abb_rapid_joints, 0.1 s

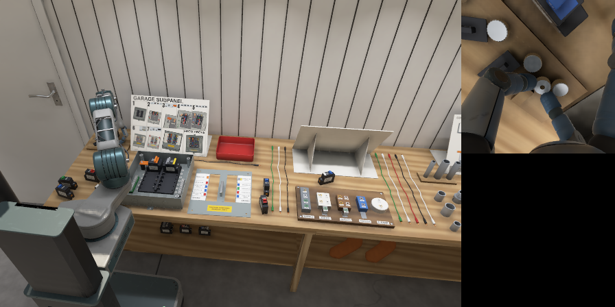R joints 9 -35 60 59 0 60 114, 685 198 836, 0 0 -100, 4 -100 0, 14, tips 0 -16 157, 112 0 147, 0 18 157, -112 0 147. Torso joints 597. Base. Camera -621 -589 1939, 76 9 -65, 13 -99 1
MoveAbsJ [9.3,-35.2,60.3,59.3,0.1,60.2,113.6], vmax, fine, tool0;
g_MoveTo 14.4;
Set_thumb [0.0,-15.7,157.3];
Set_index [112.2,0.0,147.0];
Set_middle [0.0,17.7,156.8];
Set_ring [-112.4,0.0,147.5];
Set_torso [597.5];
Set_base [0.0,0.0,0.0];

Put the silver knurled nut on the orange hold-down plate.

MoveAbsJ [9.0,-34.9,57.3,59.5,0.1,63.1,113.5], vmax, fine, tool0;
g_MoveTo 0.0;
Set_thumb [0.0,-13.3,156.4];
Set_index [110.0,0.0,148.8];
Set_middle [0.0,14.9,155.5];
Set_ring [-109.1,0.0,150.0];
